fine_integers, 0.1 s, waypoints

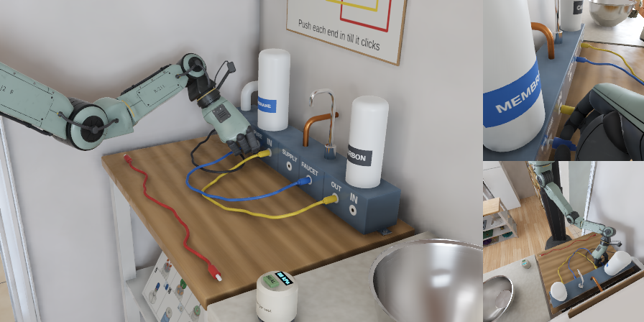R 688 442 892, 43 32 -84, 35 -92 -18, 1, tips 22 40 129, 25 67 131, 8 54 75, -14 52 68. Base. Camera 568 -889 1465, 6 91 -41, 100 -7 0
68778,44172,89190,-27533,-4357,-7157,106,2215,4023,12887,2451,6660,13137,842,5417,7515,-1364,5205,6758,0,0,0

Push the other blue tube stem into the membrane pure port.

70172,44699,89305,-27518,-4347,-7158,0,2590,6012,11899,2875,4863,12011,845,5355,7507,-1362,5202,6766,32,0,-9
